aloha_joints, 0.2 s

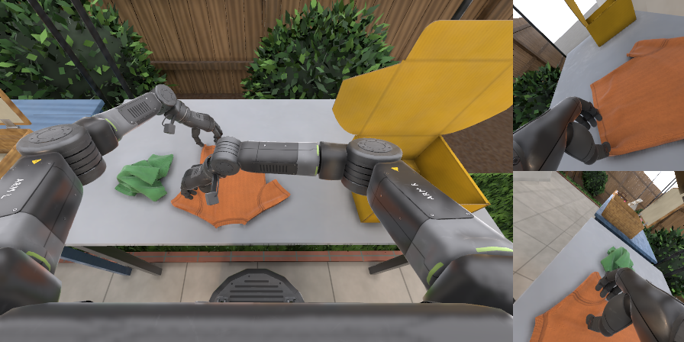R joints 67 4 -92 85 67 -47 -1, 370 174 62, 0 0 -100, 11 99 0, 43, tips 15 19 124, 21 80 125, 4 74 126, -12 74 122, -28 76 109. L joints 73 26 -89 41 122 -60 -77, 599 183 56, 0 0 -100, -22 98 0, 39, tips 15 -21 124, 21 -78 126, 4 -73 125, -13 -74 122, -28 -75 109. Torso joints 331. Base. Head 0 54. Camera 74 2 631, 57 0 -82, 0 -100 0
[1.282, 0.451, -1.559, 0.720, 2.135, -1.041, -1.338, 0.41, 0.015, -0.021, 0.124, 0.021, -0.078, 0.126, 0.004, -0.073, 0.125, -0.013, -0.074, 0.122, -0.028, -0.075, 0.109, 1.169, 0.075, -1.611, 1.487, 1.172, -0.826, -0.022, 0.45, 0.015, 0.019, 0.124, 0.021, 0.080, 0.125, 0.004, 0.074, 0.126, -0.012, 0.074, 0.122, -0.028, 0.076, 0.109, 0.331, 0.000, 0.000, 0.000, 0.001, 0.949]

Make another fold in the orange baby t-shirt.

[1.281, 0.467, -1.549, 0.706, 2.138, -1.054, -1.350, 0.38, 0.015, -0.022, 0.124, 0.021, -0.074, 0.126, 0.004, -0.071, 0.125, -0.013, -0.071, 0.122, -0.028, -0.073, 0.109, 1.180, -0.015, -1.618, 1.384, 1.162, -0.807, 0.011, 0.38, 0.015, 0.021, 0.124, 0.021, 0.073, 0.125, 0.004, 0.072, 0.126, -0.012, 0.072, 0.122, -0.028, 0.075, 0.109, 0.330, 0.000, 0.000, 0.000, 0.002, 0.948]
